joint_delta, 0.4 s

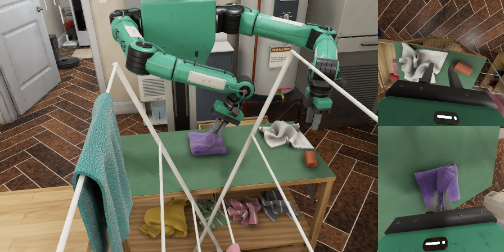R joints 87 -10 -106 70 87 -103 82, 546 89 899, 1 -49 -87, -2 -87 49, 10. L joints 71 60 -72 90 -98 94 117, 605 437 946, -5 0 -100, 100 -2 -5, 38. Torso joints 651. Base. Camera 1498 -81 1531, -85 7 -53, 10 99 -4

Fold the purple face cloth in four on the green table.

R485473489460491498491496 B500500500
